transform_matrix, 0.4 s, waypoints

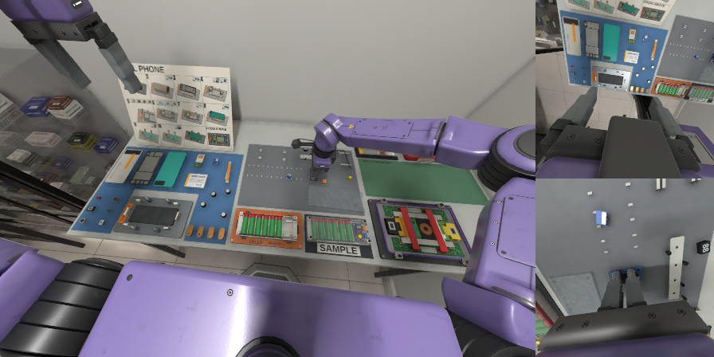R 514 -119 824, 0 0 -100, 100 4 0, 12. L 406 346 1198, 0 0 -100, 0 -100 0, 94. Base. Head 7 58. Camera 119 9 1383, 53 7 -85, 12 -99 0
right matrix: -0.037 0.999 0.000 0.514 0.999 0.037 -0.001 -0.119 -0.001 0.000 -1.000 0.824; gripper: 0.012
left matrix: 1.000 0.000 0.000 0.406 0.000 -1.000 0.000 0.346 0.000 0.000 -1.000 1.198; gripper: 0.094
base: 0.000 0.000 0.000
head: 0.124 1.011

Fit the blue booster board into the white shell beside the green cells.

right matrix: -0.030 1.000 -0.001 0.514 1.000 0.030 0.002 -0.119 0.002 -0.001 -1.000 0.832; gripper: 0.000
base: 0.001 0.000 0.000
